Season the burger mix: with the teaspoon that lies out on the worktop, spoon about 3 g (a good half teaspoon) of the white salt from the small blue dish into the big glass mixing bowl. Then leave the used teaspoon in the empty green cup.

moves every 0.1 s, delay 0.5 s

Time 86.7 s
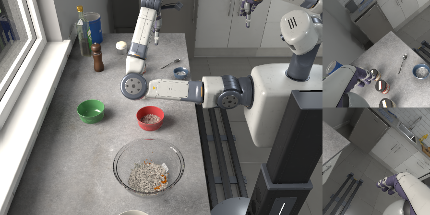C541 R596661591500600500499500600096t515488623i521606624m504606625r487607622l472604602e676634553 L495665560500600500501500400096t515512623i521394624m504394625r487393622l472396602e475675482

hold
Lm500502500
Li498500500m500519499r500511501l500502501
Li496500500m500544485r500542494l502524507
Li495500500m501555462r502563467l506554496
Lm502541456r503551448l507561468
Li498500500m502518469l505539455
Lm501504487l501511465
Lm501501494l500499483
Lm500500495r500500495
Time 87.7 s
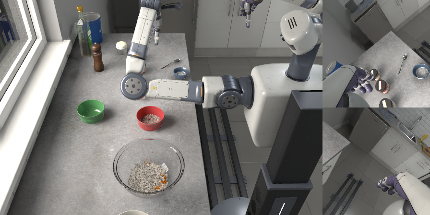C541 R596661591500600500499500600096t515488623i521606624m504606625r487607622l472604602e676634553 L495665560500600500501500400086t515512623i518395624m504427618r487422620l473411608e475675482

Ll501500497
L499501501500499499500
L497504502500498499500
L495507504500497498500
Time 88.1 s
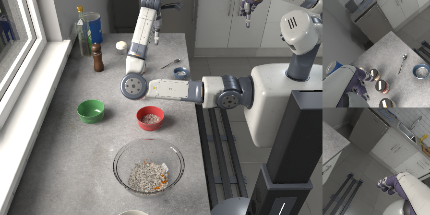C541 R596661591500600500499500600096t515488623i521606624m504606625r487607622l472604602e676634553 L495665560500600500501500400072t515512623i516395624m506456579r490460571l478461564e475675482

L493509505499496497500
L491511507499494495500
L490514508499493494500
L490518510499492494500e500512504
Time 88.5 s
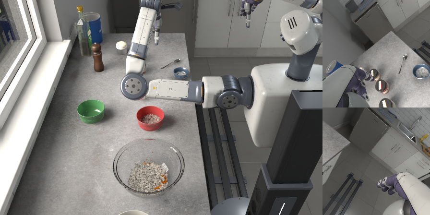C541 R596661591500600500499500600096t515488623i521606624m504606625r487607622l472604602e676634553 L494665561501600500502500400072t515512623i516395624m506456574r490460567l479461560e475675482

L490521512498492494500e500514506
L491522515498491493500e500515507
L491525518498491493500e501516509
L493526520498491493500e502516512
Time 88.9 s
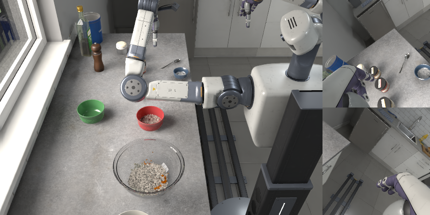C541 R596661591500600500499500600096t515488623i521606624m504606625r487607622l472604602e676634553 L492669563506600499508499400072t515512623i516395624m506456574r490460567l479461560e475677482

L495529522497491493500e502515513
L498531524497490493500e503516516
L501531527497491494500e504516519
L505530530497491495500
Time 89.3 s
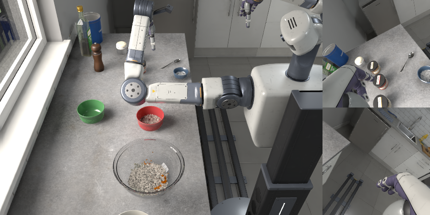C541 R596661591500600500499500600096t515488623i521606624m504606625r487607622l472604602e676635553 L488677568515599498519495402072t515512623i516395624m506456574r490460567l479461560e475683484

L508529531496492496500e505511522
L511528532496493497500e506508525
L514526533497493499500e507507527
L516524534497494500500e507502526
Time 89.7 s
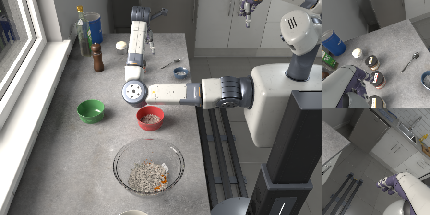C541 R596661591500600500499500600096t515488623i521606624m504606625r487607622l472604602e676635553 L487688576525597496531489405072t515512623i516394624m506456574r490460567l479461560e476688489

L517521534497494502500e508500527
L518517533498495503500e508496526
L519514532499495505500e509494527
L518511530499495506500e509492525
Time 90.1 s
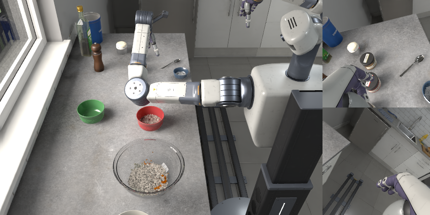C541 R596661591500600500499500600096t515488623i521606624m504606625r487607622l472604602e676635553 L491700588530595494539482410072t515512623i516394624m506456574r490460567l479461560e478693498

L517508529500496507500e509489524
L515505527500496507500e509486523
L513501525501496508500e509485521
L510499521501496508500e509487519
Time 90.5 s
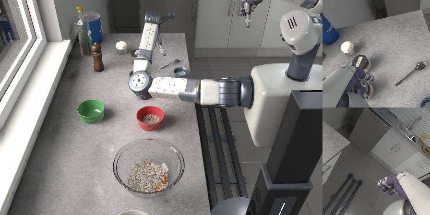C541 R596661592500600500499500600096t515488623i521606624m504606625r487607622l472604602e676634553 L497707601528596493546480414072t515512623i516394624m506456574r490460567l479461560e481693509

L508497519502497508500e508487516
L506496517502497508500e507486513
L505495515502497508500e507485513
L503495513502497507500e506488510
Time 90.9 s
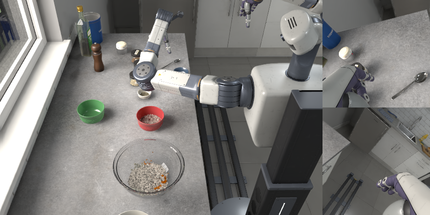C541 R596661592500600500499500600096t515488623i521606624m504606625r487607622l472604602e676634553 L503710613520598494553484417072t515512623i516394624m506456574r490460567l479461560e485689519

L502495511502498506500e505489509
L501495508502498505500e504491506
Re501499500 L501496506502499504500e503492504
L500497504
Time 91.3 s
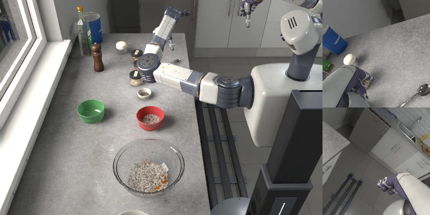C541 R596661591500600500499500600096t515488623i521606624m504606625r487607622l472604602e676634553 L506709620509600497558492419072t515512623i516394624m506456574r490460567l479461560e489684525

hold
hold
hold
L500502499t500494502i500506502
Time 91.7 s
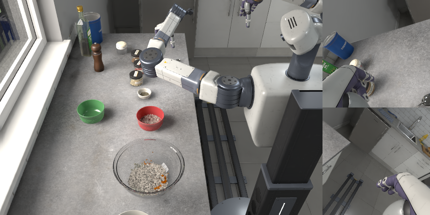C541 R596661591500600500499500600096t515488623i521606624m504606625r487607622l472604602e676634553 L506707624501600499561499421072t515512623i516394624m506456574r490460567l479461560e491679529

L500505499t500488501i500511501
L500509500i500512501
L500512500t500489499i500511496
L500516500t500491495i500512489
L500518500500500501500t500489489i500513483
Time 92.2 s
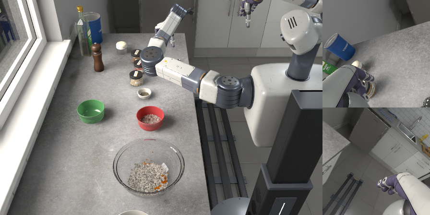C541 R596661592500600500499500600096t515488623i521606624m504606625r487607622l472604602e676634553 L506707625500600500561500421072t515512623i516395624m506456574r490460567l479461560e491678529

L500521500t501489483i501511486
L500524500t501490487i501510493
L500527500t501488492i501510498
L500528500t500490498i501511500
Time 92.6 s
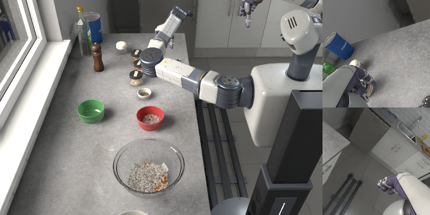C541 R596661591500600500499500600096t515488623i521606624m504606625r487607622l472604602e676634553 L506710625500600500561500421049t515498624i516411623m506456574r490460567l479461560e491679529

L500527500t501489499i501505500
L500525499i501504500e499506498
L500521500t500501500i500502499e499503498
L500518500t500497497i502511495m500500498r500499498l500500498
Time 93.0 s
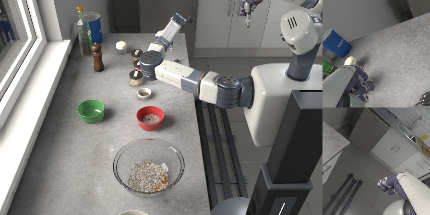C541 R596661591500600500499500600096t515488623i521606624m504606625r487607622l472604602e676634553 L506719625500600500561500421027t517483608i516426608m506456574r490460567l479461560e490682528

L500514500t500499500i500501500m500500501r500499500l500500499
L500512500t500497500m500500501l500500501
L500508500t501495499i500502500m500500499r500500499l500499500
L500506500t500500501i499498501m500501500r499500500l500500501
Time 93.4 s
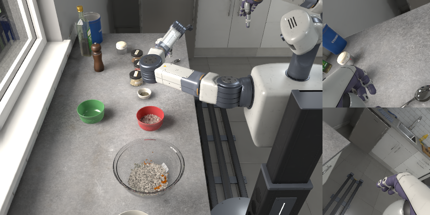C541 R596661592500600500499500600096t515488623i521606624m504606625r487607622l472604602e676634553 L506729625500600500561500421011t517472606i518434608m506456574r490460567l479461560e490686527

Lt500501501m500500501
Lm500500501r500500501
L500500500t500501500
hold
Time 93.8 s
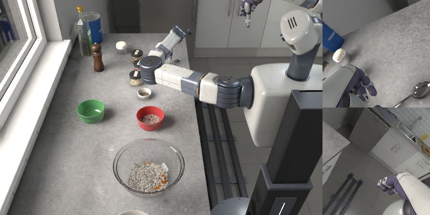C541 R596661591500600500499500600096t515488623i521606624m504606625r487607622l472604602e676634553 L506734625500600500561500421009t517470606i518437607m506456574r490459566l479461560e490687527

hold
L500506499
L500513498
L500522497
L500525497501501500500
L500524497
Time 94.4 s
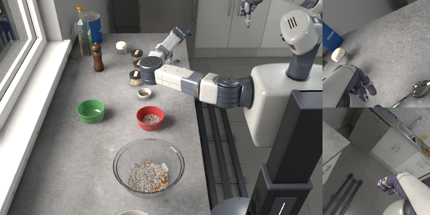C541 R596661591500600500499500600096t515488623i521606624m504606625r487607622l472604602e676634553 L506735625500600500561500421009t518470606i518436608m506457574r490460566l479461560e490688527

L500518498501501501500
L500512499501500501500
L501508500501500501500
hold
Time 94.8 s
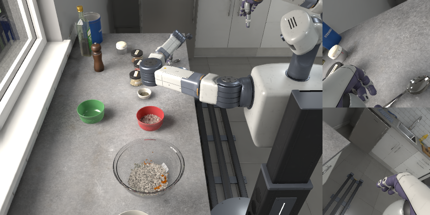C541 R596661591500600500499500600096t515488623i521606624m504606625r487607622l472604602e676634553 L506741624500600500561500421009t518470606i518436608m506457574r490460566l479461560e490689527

hold
L500503500500500500500
Lt500500501
hold
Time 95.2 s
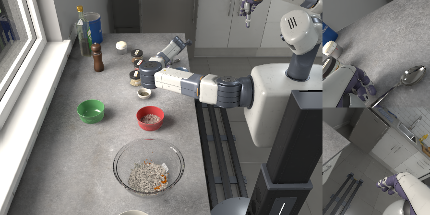C541 R596661591500600500499500600096t515488623i521606624m504606625r487607622l472604602e676634553 L506748623499600502560502420009t517470606i518436607m506457574r490460566l479461560e490692526

Lt500496501i500505501
hold
Lt500496500
Li500505500
Lt500498500i500505500
Lt500502500
